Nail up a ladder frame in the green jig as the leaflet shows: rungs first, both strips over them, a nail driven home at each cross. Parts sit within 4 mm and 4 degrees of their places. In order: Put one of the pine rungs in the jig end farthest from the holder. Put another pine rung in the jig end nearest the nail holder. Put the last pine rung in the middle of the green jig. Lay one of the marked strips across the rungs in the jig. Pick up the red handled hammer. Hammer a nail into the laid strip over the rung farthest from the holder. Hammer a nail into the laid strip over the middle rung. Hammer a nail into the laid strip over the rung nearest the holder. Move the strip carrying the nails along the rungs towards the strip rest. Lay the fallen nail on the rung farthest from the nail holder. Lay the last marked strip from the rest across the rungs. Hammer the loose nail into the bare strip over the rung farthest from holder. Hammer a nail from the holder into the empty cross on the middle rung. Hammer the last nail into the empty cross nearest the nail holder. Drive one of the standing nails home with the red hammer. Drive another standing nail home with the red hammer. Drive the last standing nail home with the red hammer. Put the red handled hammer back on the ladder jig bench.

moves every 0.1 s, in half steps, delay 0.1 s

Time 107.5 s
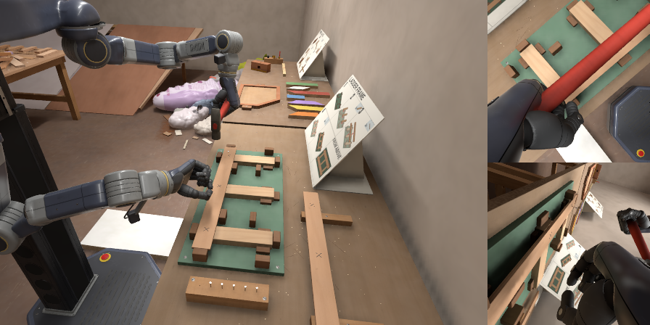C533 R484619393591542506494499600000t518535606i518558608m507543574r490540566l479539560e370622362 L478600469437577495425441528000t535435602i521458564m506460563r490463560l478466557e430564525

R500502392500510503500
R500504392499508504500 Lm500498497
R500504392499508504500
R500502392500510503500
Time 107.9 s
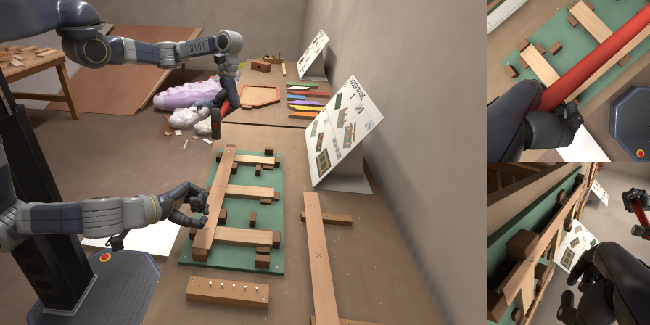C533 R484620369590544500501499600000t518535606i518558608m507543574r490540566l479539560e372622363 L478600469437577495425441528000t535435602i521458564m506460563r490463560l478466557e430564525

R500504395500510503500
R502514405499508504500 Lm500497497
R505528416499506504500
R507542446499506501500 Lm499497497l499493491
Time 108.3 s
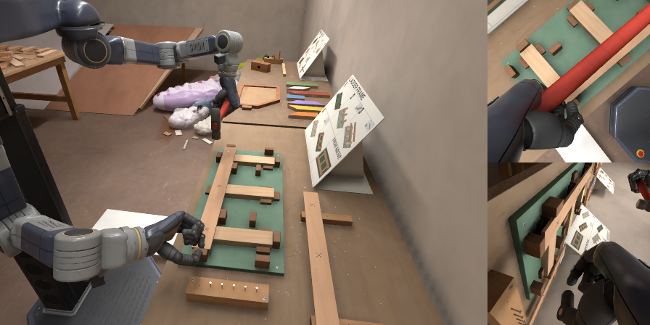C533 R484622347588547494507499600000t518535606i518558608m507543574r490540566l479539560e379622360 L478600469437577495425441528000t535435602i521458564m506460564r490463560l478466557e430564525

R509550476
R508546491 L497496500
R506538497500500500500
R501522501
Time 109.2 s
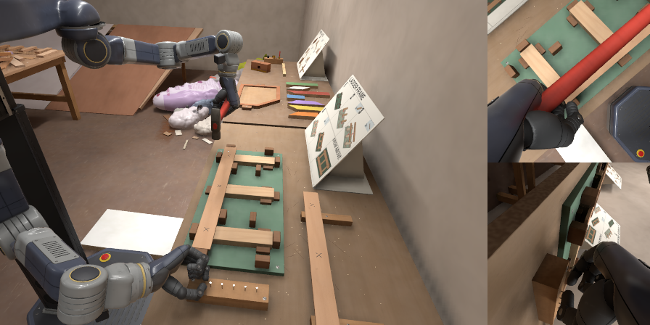C533 R487635339588547492510500600000t518535606i518558608m507543574r490540566l479539560e381622358 L478600469437577495425441528000t535435602i521458564m505460564r490463560l478466557e430564525

R510502498
R510502498
R506500497 Ll499493491
R501498499
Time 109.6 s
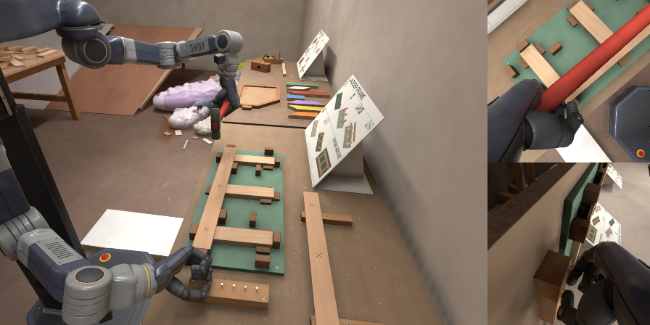C533 R489636339588547492510500600000t518535606i518558608m507543574r490540566l479539560e382622358 L478600469437577495425441528000t535435602i521458564m506460564r490463560l478466557e430564525

hold
hold
R497500500 Lm500497497l499493491
R497500500499500499500 Lr499493493
hold
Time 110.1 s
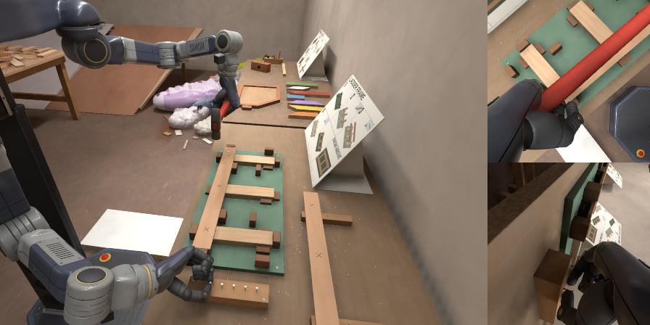C533 R489636339588547492510500600000t518535606i518558608m507543574r490540566l479539560e382622357 L478600469437577495425441528000t535435602i521458564m506460564r490463560l478466557e430564525

Lm499498497
hold
Li500500496
Ll500493491
hold
Rt500504500i500496500
Ll499493491
Ri501495500 Lm501498497
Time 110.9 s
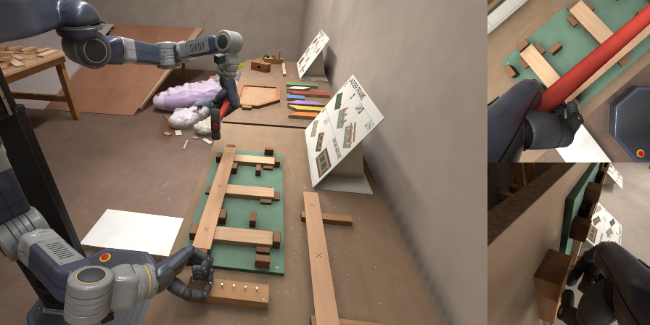C533 R489636339588547491510501600000t518537606i519556608m507543574r490540566l479539560e382622358 L478600469437577495425441528000t535435602i521458564m505460564r490463560l478466557e430564525

Rt500503500i501495500
Li500499496
Rt500499500i499500500
Rt500501499i500499499m499500499r500500499l500500499 Lr500493493
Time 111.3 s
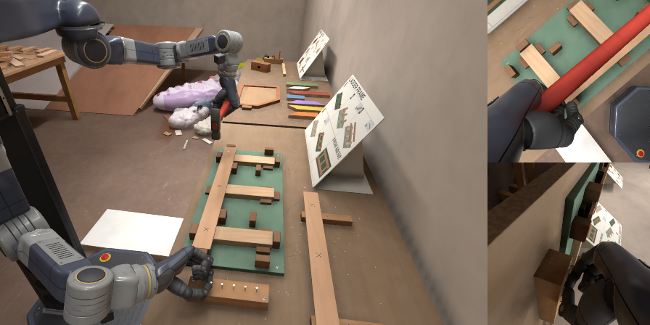C533 R489636339588547491510501600000t518540607i519552608m507543574r490540566l479539560e382622358 L478600469437577495425441528000t535435602i521458564m506460564r490463560l478466557e430564525

Rt500502498i500497498m500500497r500500497l501501498
Rt501505498i501495498l501500497
Rt501503498i501497498m500500497r500500497l501500497
R497496500t501506497i501495497m500500497r500500497 Lm500497498
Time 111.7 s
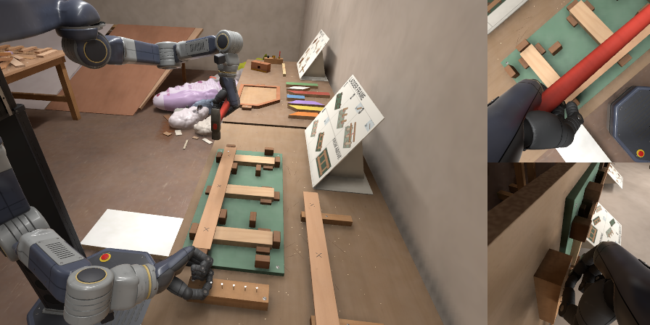C533 R489636339588547491510501600000t518540606i519551608m507543571r490540564l479539557e382622358 L478600469437577495425441528000t535435602i521458564m506460564r490463560l478466557e430564525

R497490500i501494496m500500497r500500497l500500498
R500488500m500500497r500500497l500500498 Li500499495
R500488500m500500497r500500497l500501498 Lm499498497r499493493
R499488499m500500497l501501498
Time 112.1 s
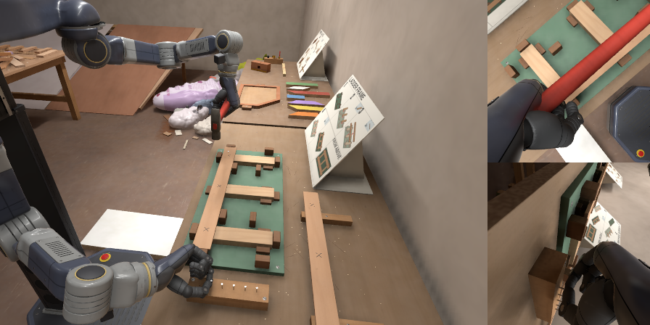C533 R490634339588547491510500600000t518540606i519551608m507543567r491540560l479539554e382622357 L478600469437577495425441528000t535435602i521458564m506459564r490463560l478466557e430564525

R499490499m500500497r500501498l500501498
R499492499
Rm500501498r499501498l500501499 Lm500498497
hold
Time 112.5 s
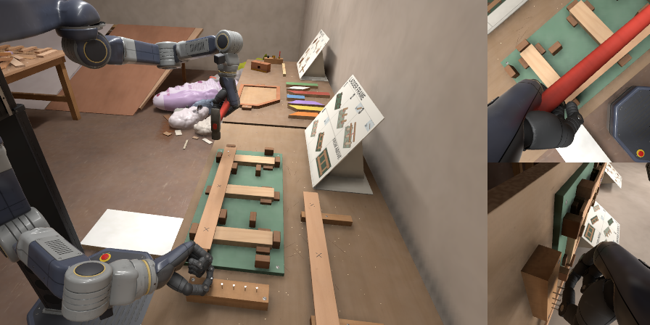C533 R490632339588547491510500600000t518540606i519551608m507544564r491541558l479540552e383622357 L478600469437577495425441528000t535435602i521458564m505460564r490463560l478466557e430564525

hold
R496474499r500502499l500501499
R494448503501500499500 Li500498496m501498497
R493446521501496499500
R493456545501492496500 Ll499493490
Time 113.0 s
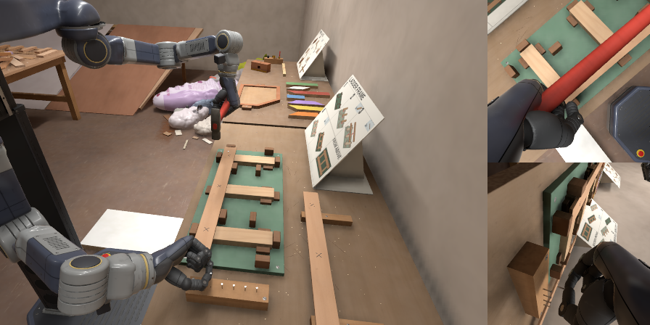C533 R489627339588546491510500600000t518540606i519551608m507544563r490543556l478542551e384622356 L478600469437577495425441528000t535435602i521458564m505460564r490463560l478466557e430564525

R489474567501488493500
R486490581501486493500
R488498585501486493500 Lm500498497
R488500585501484493500
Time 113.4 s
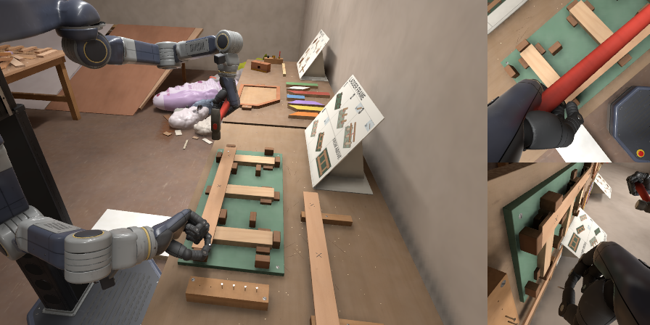C533 R488621353590543499501499600000t518540606i519551608m507544563r490543556l478542551e380622359 L478600469437577495425441528000t535435602i520458564m506460564r490463560l478466557e430564525

R488498585501484493500
R488498585501484493500
R488498585503484494500
R488498582503484494500
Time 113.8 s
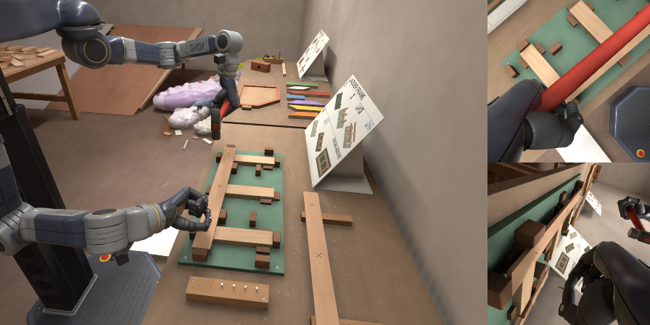C533 R486620373592539510490499599000t518540606i519551608m507544563r490543556l478542551e375622361 L478600469437577495425441528000t535435602i520458564m506460564r490463560l478466557e430564525

R486500584501484493500 Lm499498497
R488498585501486493500 Li501499496
R488498585501486493500
R486500584501484493500
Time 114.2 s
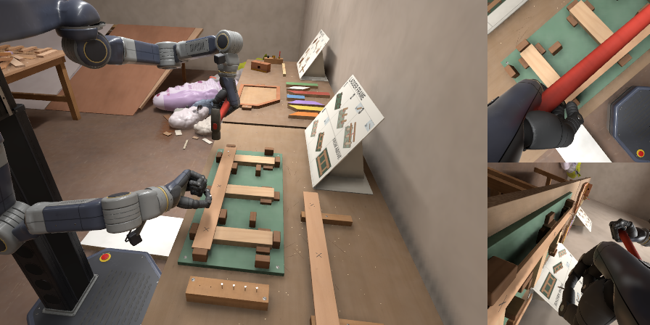C533 R484620392592534521478499598000t518540606i519551608m507544563r490543556l478542551e372622361 L478600469437577495425441528000t535435602i521458564m505460564r490463560l478466557e430564525

R488500582501484493500 Lm500498497
R491498582503484491500 Lr500493493
R496508574504486490500
R500518561504490487500 Li500498496
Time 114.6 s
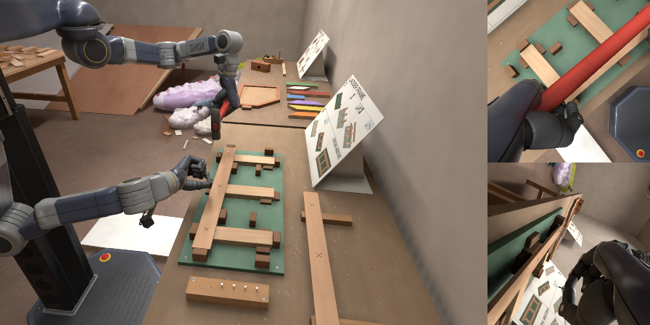C533 R482620412590529532467500594000t518540606i519551608m507544563r490543556l478542551e374622360 L478600469437577495425441528000t535435602i521458564m505460564r490463560l478466557e430564525

R507526539505494486500 Lm501498497
R513528518505498486500
R516528507507498487500 Li499499496r499493493
R511524503505500489500
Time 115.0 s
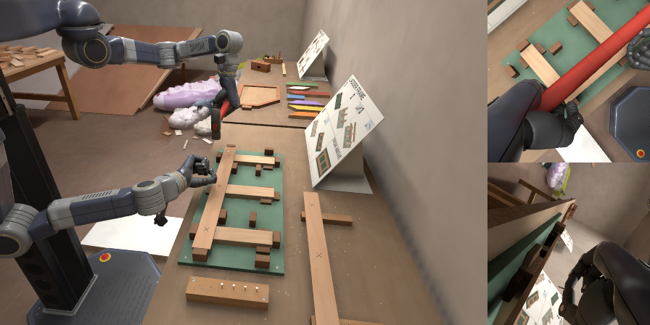C533 R484625422591519537462500593000t518540606i519551608m507544563r490543556l478542551e376622359 L478600469437577495425441528000t535435602i521458564m506460564r491463560l478466557e430564525

R506514500
hold
hold
Lm500498498
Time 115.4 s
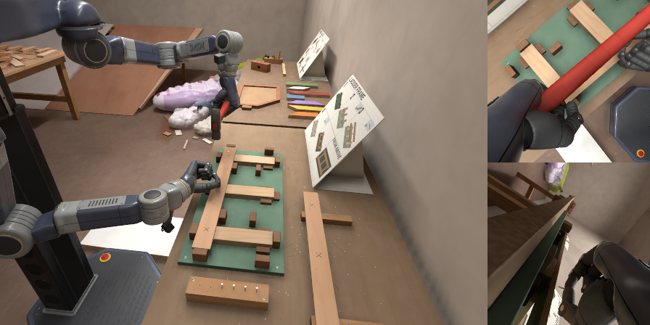C533 R486629423592514537462500593000t518540606i519551608m507544563r490543556l478542551e377622359 L478600469437577495425441528000t535435602i520458564m506460564r490463560l478466557e430564525

Li500499496
R499500499503500503500
R499504499506498508500 Lm499498497l500493491
R497506497506498511500 Li501499495
R497506497505500513500
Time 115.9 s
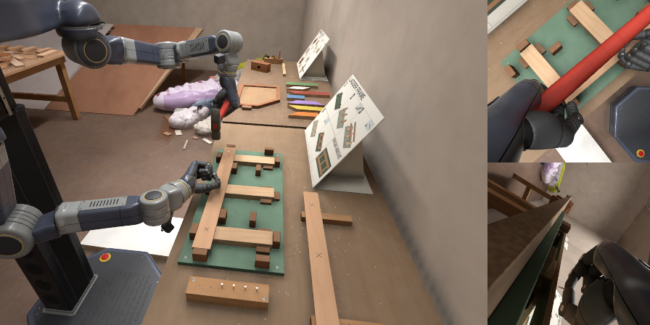C533 R486629423591516538462496592000t518540606i519551608m507544563r490543556l478542551e377622359 L478600469437577495425441528000t535435602i520458564m505460564r490463560l478466557e430564525

R499506499504500510500
R499506499
R497504497 Li500498496
R497502497 Lm500498497l499493490
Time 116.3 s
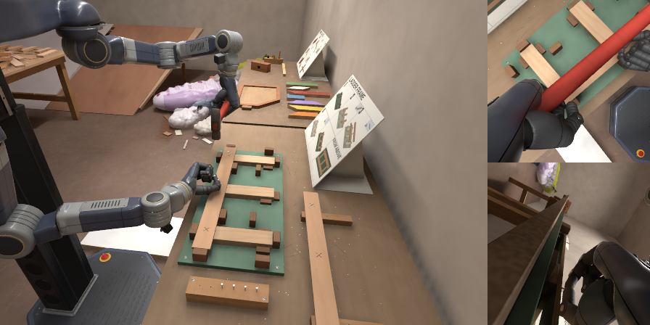C533 R486631423590520539462491592000t518540606i519551608m507544563r490543556l478542551e378622359 L478600469437577495425441528000t535435602i521458564m505460564r490463560l478466557e430564525

R499504499
R500504497
Lm501498497
R499506499 Ll499493491
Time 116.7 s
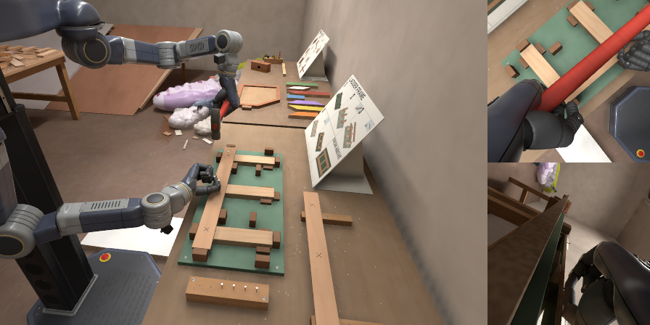C533 R486632422590520539462491592000t517540606i519551608m507544563r490543556l478542551e378622359 L478600469437578495425441528000t535435602i521458564m505460564r490463560l478466557e430564525

R499508499
hold
R497508497
Li500498496
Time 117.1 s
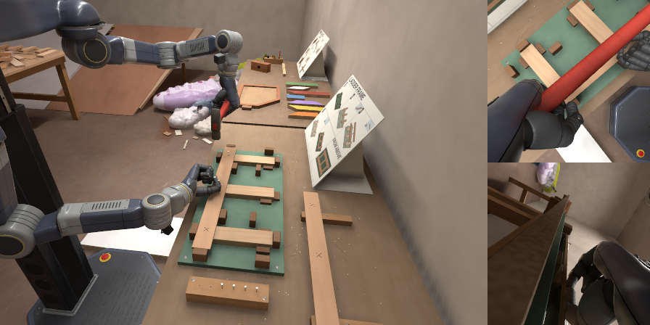C533 R486632422590520539462491592000t517540606i519551608m507544563r490543556l478542551e378622359 L478600469437577495425441528000t535435602i521458564m506460564r490463560l478466557e430564525

R499508499
R499508499
Lm500497497
hold
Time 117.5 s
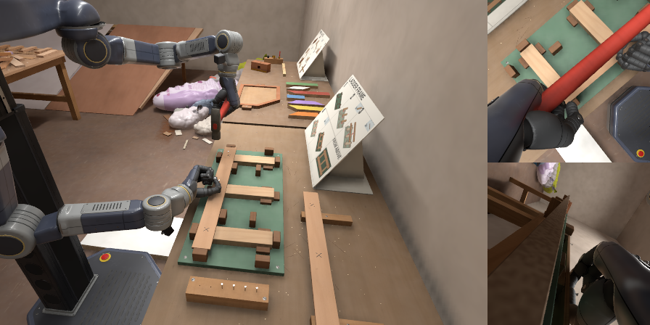C533 R487633422590520539462491592000t517540606i519551608m507544563r490543556l478542551e378622359 L478600469437577495425441528000t535435602i521458564m506460564r490463560l478466557e430564525

R497502497
R497498500 Lm499498497
R497496500
hold
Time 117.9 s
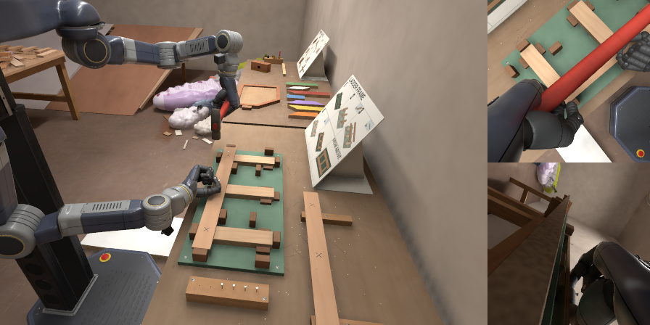C533 R487633423590521539462491592000t517540606i519551608m507544563r490543556l478542551e378622359 L478600469437577495425441528000t535435602i521458564m505460564r490463560l478466557e430564525

Rt501505498i501495497m500501500
Rt501503499i501497498 Lr499493492
Rt501502499m500500502r500500501l500499502
Rr500499502
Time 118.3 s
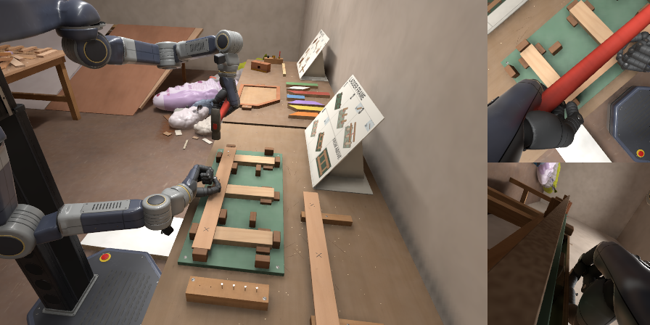C533 R486633423590520539462491592000t517540606i520551608m507545563r490543556l478542551e378622359 L478600469437577495425441528000t535435602i521458564m505460564r490463560l478466557e430564525

Rm500499503r500499502l501499502 Lm500498498
Rr500499502 L500498497
L506502497497498500500m501498497r500493493
L507502496
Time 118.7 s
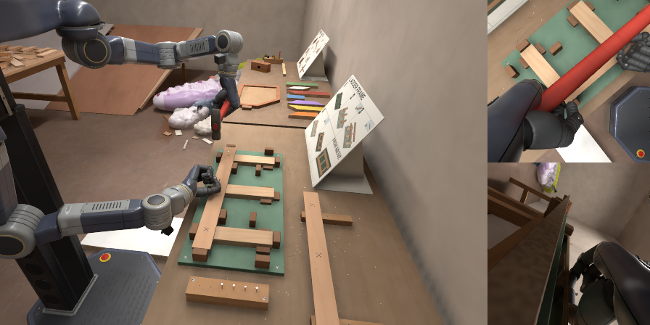C533 R486633423590520539462491592000t517540606i520551608m507544566r490542559l479541553e378622359 L478600469437577495425441528000t535435602i521458564m505460564r490464560l478466557e430564525

L503500497
hold
hold
Li500499496
L498534496508500497500
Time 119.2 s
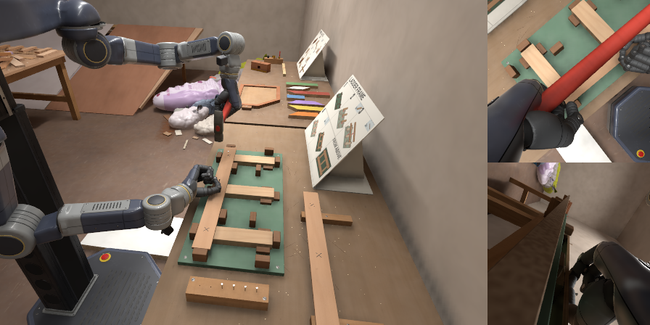C533 R486633423590520539462492592000t517540606i520551608m507544566r490542559l479541553e378622359 L479601469437577495425440527000t535435602i521458564m506460564r490463560l478466557e431564524

L501652487548498493500e525528471
L500716483571500493500l500493490e545542447
L496538493511502497500m499497498e506506494
Rt501502499l500500501 L496330510443502501500m499497498r499493493e457468548
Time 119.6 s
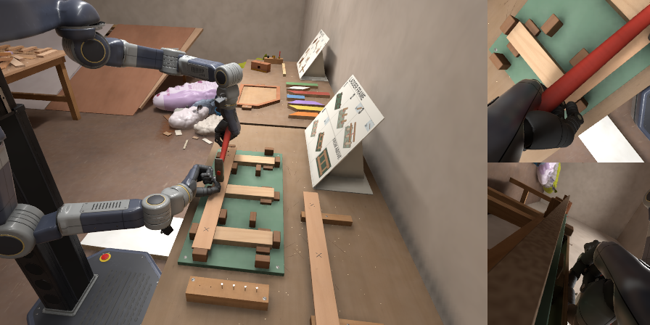C533 R486633423590520539462492592000t518540606i520551608m507544566r490542559l479541553e378622359 L479628468439577518423437508000t535435602i521459563m506460563r491464560l478466557e436570517

R496496502 L495418509476502496500e479486522
Ri500498499 L496642493548500493500e534532458
L498618490537500499500i500497497e530520468
L501390501463502504500l499493491e475476529
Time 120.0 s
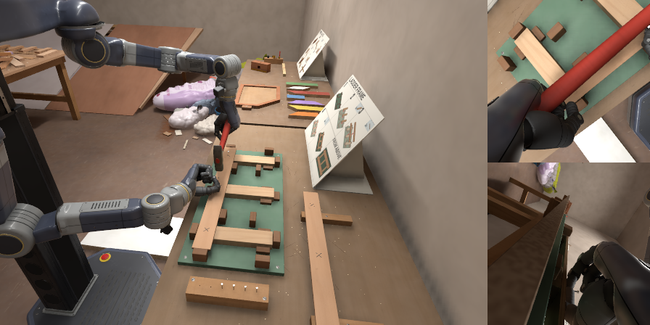C533 R486633423590520539462492592000t518539606i520551608m507544566r490542559l478541554e378622359 L479625468440578515422438509000t535435602i521459563m505459564r490464560l478466557e435569519

Rt498503499i500497499 L492296517435504504500e457462548
Rt499502499i500498499 L490368510455506498500i500498497e475478526
L493462502i500498497e494496506
L500494497e501502499
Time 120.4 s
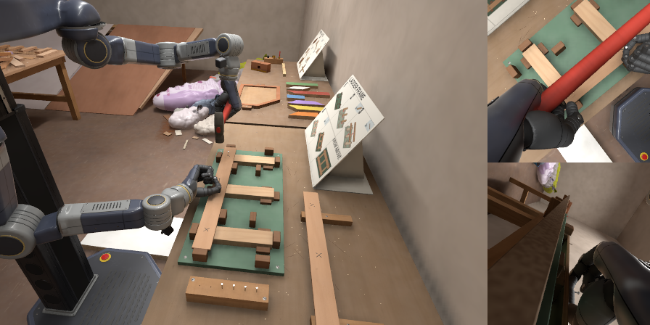C533 R486633423590520539462492592000t518540606i519551608m507544566r490542559l478541554e378622359 L479601469438578494423442527000t535435602i520458564m505459565r490464560l478466557e430564525

Rt500502499 Lm501498497
Lm501499497
hold
L496498499r499493493
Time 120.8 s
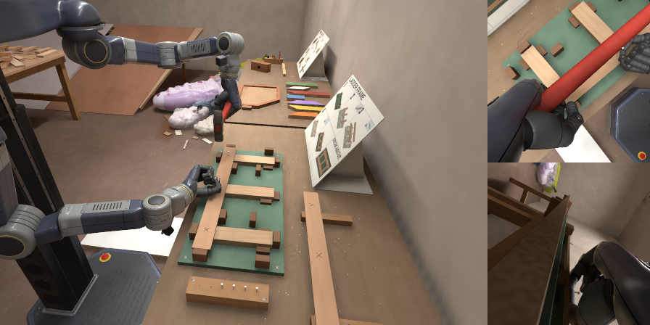C533 R487633422590520539462491592000t518540606i519551607m507544566r490542559l478541554e378622359 L479601469437578494424441528000t535435602i520458564m506459565r490464560l478466557e430564524

L499522499500500500500m500499496
Rt500503499 L500550500506500500500
L501568501508500500500
L501576501508500500500e498524493
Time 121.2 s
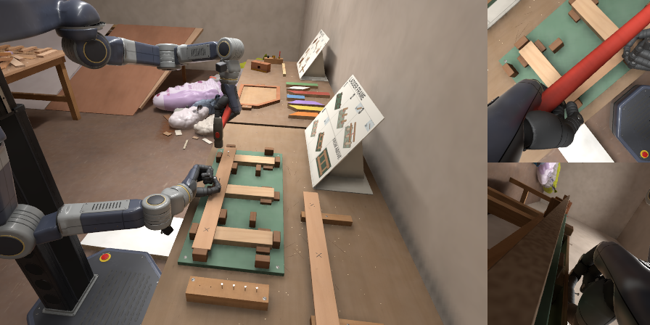C533 R486633423590520539462491592000t518540606i519550607m507544566r490542559l478541554e378622359 L479607469437578497424440526000t535435602i520458564m506460564r490464560l478466557e430566524

L497570500507500498500
L497556500504500498500i501498496
L499538499
L498524496l499493490
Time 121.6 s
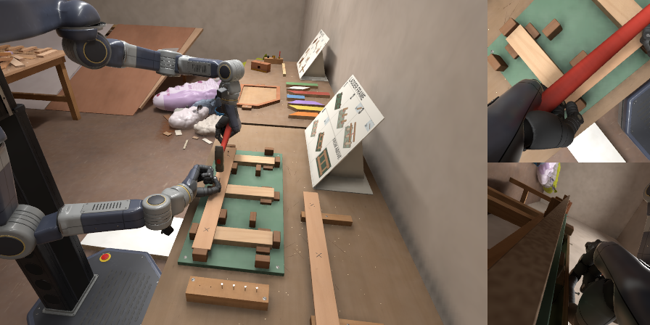C533 R487633423590520539462492592000t518541606i519551607m507544566r490542559l478541554e378622359 L479622470436577503425437520000t535435602i520458564m506460564r490464560l478466557e430571522

L499510499m499498497
L499502499
Ll499493491
Li500499497
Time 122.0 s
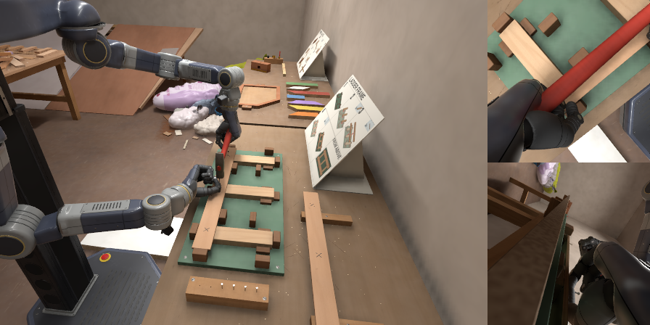C533 R486633423590520539462491592000t518541606i519551607m507544566r490542559l478541554e378622359 L479626470437577504425437520000t535435602i521458564m505460564r490464560l478466557e430573521

Lm500498497
L497498497
L499500499
L499502499
L499504499
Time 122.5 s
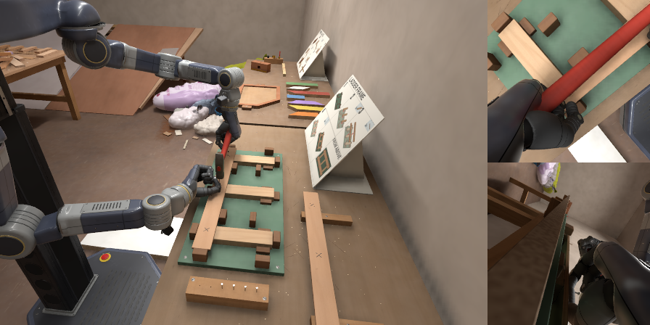C533 R486633423590520539462491592000t518541606i519551607m507544566r490542559l478541554e378622359 L479627470437577504425437520000t535435602i521458564m505460564r490464560l478466557e430573521

L499504499
L500504497i500498496
L500502497m501498497
L499502499
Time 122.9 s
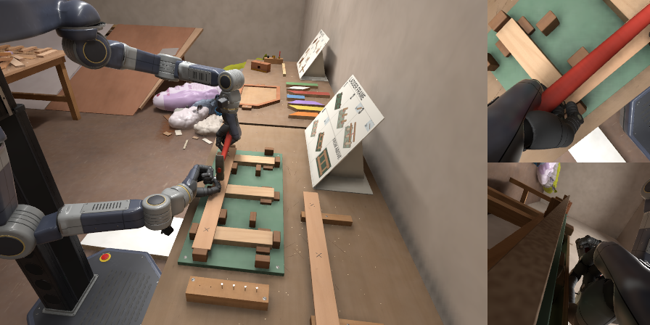C533 R486633423590520539462492592000t518541606i519551607m507544566r490542559l478541554e378622359 L480629470437577503425437521000t535435602i521458564m505460564r490464560l478466557e430574521

Ri500498499 L499502499
Lr500493494
hold
hold
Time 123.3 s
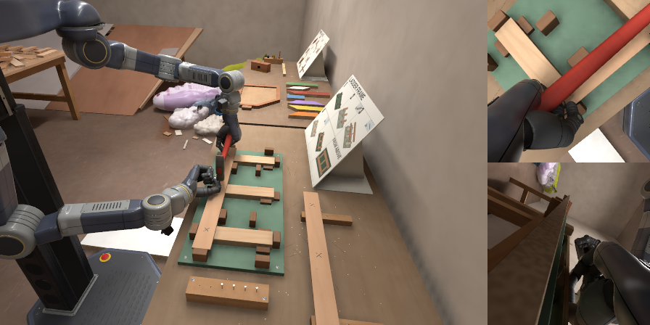C533 R486633423590520539462491592000t518541606i519551607m507544566r490542559l478541554e378622359 L480629470437577503425438521000t535435602i520458563m506460564r490463560l478466557e430575521

Lm499498497
L499500499r499493493
L497502500
L496502499
Rt500503498i501497498 Li501498497
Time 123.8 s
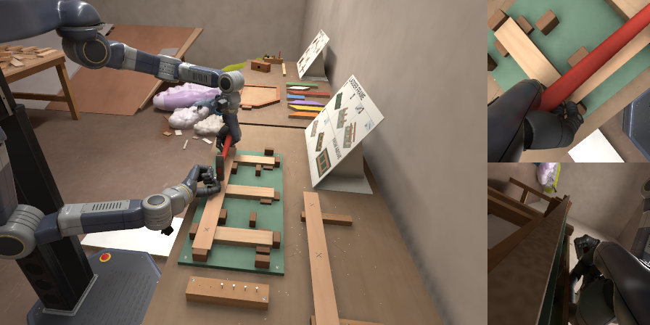C533 R486633423590520539462491592000t518541606i519551607m507544566r490542559l478541554e378622359 L480630470437577503425438521000t535435602i520458563m505460564r490463560l478466557e429575521

Rt500504498r500500499l500500499 L499498499
Rm500500499
Li500498497
hold
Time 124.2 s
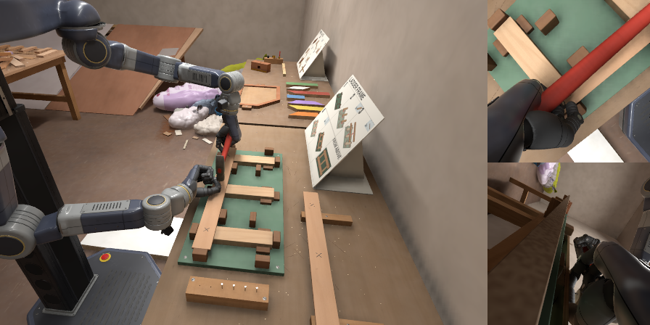C533 R486633423590520539462491592000t518541606i520550607m507544566r490542558l478541553e378622359 L480630470437577502425438521000t535435602i521458563m505460564r490463560l478466557e429575521

Rm500500501r500500501l501500501
Lm500498498l499493490
hold
L497496497
hold
L498496496m500498497
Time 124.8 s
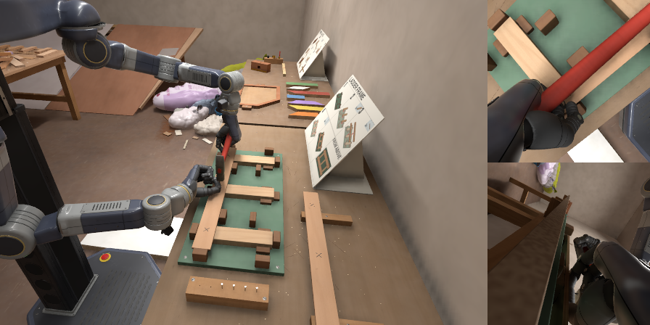C533 R486633423590520539462491592000t518541606i520550607m507544566r490541559l479541554e378622359 L480630470437577502425438521000t535435602i521458563m505460564r490463560l478466557e429575521

hold
hold
hold
L497498500
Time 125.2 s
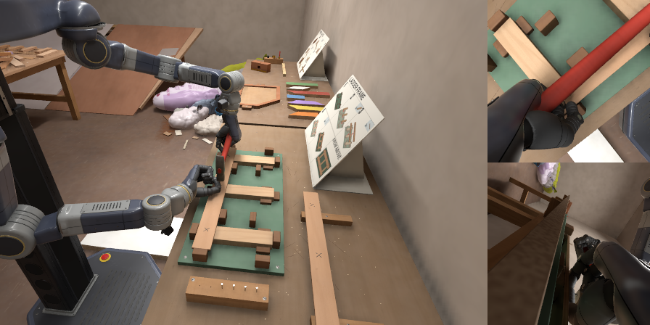C533 R486633423590520539462491592000t518541606i520550607m507544567r490542559l479541554e378622359 L480630470437577502425438521000t535435602i521458563m505460564r490463560l478466557e429575521

L497500500
L497502500
L496502502
Li500497498r499493492
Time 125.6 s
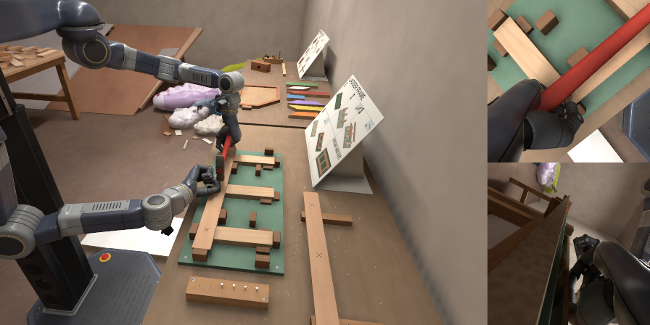C533 R486633423590520539462491592000t518541606i520551607m507544567r490542559l479541554e378622359 L479631470437577502425438521000t535435602i521458563m505460564r490463560l478466557e429576521

Ll500493490
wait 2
L499500499i500498497r499493493l499493490
hold
L499502499
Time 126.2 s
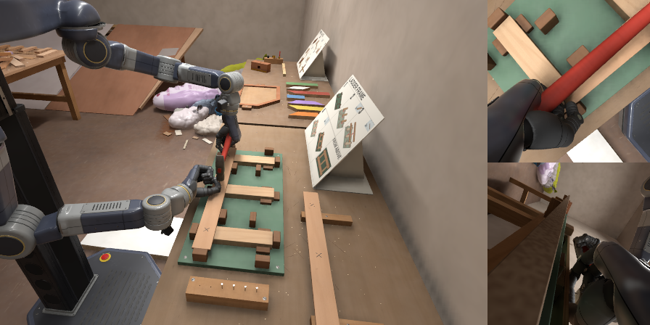C533 R486633423590520539462491592000t518541606i520551607m507544567r490541559l479541554e378622359 L479631470437578502424438521000t535435602i520458564m505460564r490464560l478466557e428576521

L497502500
L496502499
L496500499503500500500
hold
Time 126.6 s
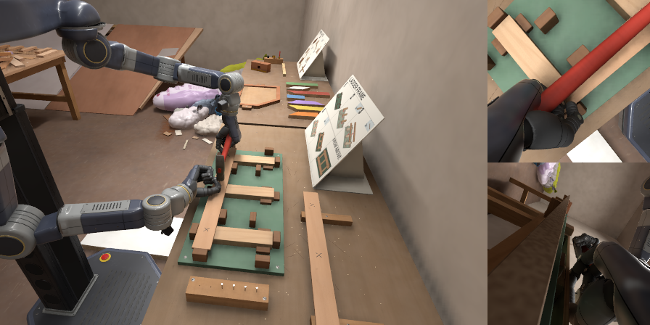C533 R486633423590520539462492592000t518541606i520550607m507544566r490542559l479541554e378622359 L479631470437578501424438522000t535435602i520458563m505460564r490464560l478466557e428576521

hold
L499500499
L499502499r500493493
R499494499 L499504499i501498498
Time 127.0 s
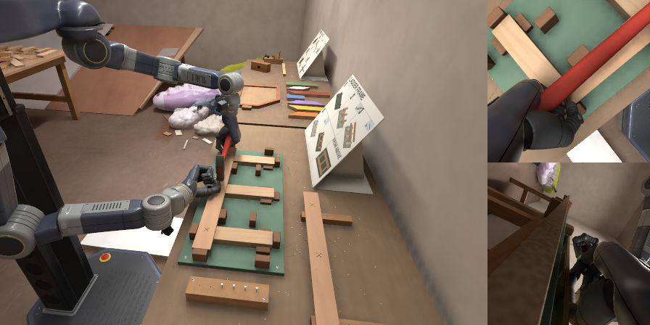C533 R486633423590520539462491592000t518541606i520551607m507544566r490542559l479541554e378622359 L479632470437578501424438522000t535435602i520458563m505460564r490464560l478466557e428576521

hold
L496504499m500498497
R497494497
Lr499493493
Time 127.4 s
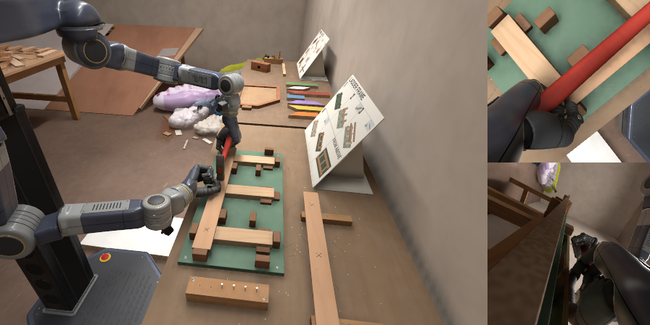C533 R487633423590520539462491592000t518541606i520550607m507544566r490541559l479541554e378622359 L480632470437578501424438522000t535435602i521458563m506460564r491464560l478466557e428577521

hold
hold
L499490499i500497498m500498498e508486500
L496478499e510482501
